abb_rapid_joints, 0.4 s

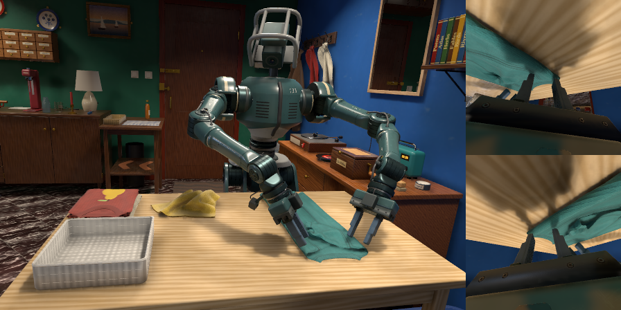R joints 76 22 -94 55 -74 45 -37, 648 -74 838, 29 50 -82, -87 49 0, 36. L joints 79 22 -101 53 -65 44 -41, 649 90 835, 27 -50 -82, 87 50 -1, 37. Torso joints 381. Base. Camera 1334 -399 1229, -96 18 -23, 17 98 5
T_ROB_R: MoveAbsJ [76.4,21.7,-93.7,54.6,-74.2,45.2,-37.4], vmax, fine, tool0;
T_ROB_R: g_MoveTo 36.2;
T_ROB_L: MoveAbsJ [79.4,22.1,-101.0,53.2,-65.0,43.7,-41.4], vmax, fine, tool0;
T_ROB_L: g_MoveTo 36.8;
Set_torso [380.6];
Set_base [0.0,0.0,0.0];

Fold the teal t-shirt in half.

T_ROB_R: MoveAbsJ [75.9,18.7,-94.1,51.8,-74.9,44.2,-36.6], vmax, fine, tool0;
T_ROB_R: g_MoveTo 42.0;
T_ROB_L: MoveAbsJ [78.3,18.7,-100.4,49.0,-64.8,43.8,-42.3], vmax, fine, tool0;
T_ROB_L: g_MoveTo 41.8;
Set_base [-0.3,0.1,0.0];
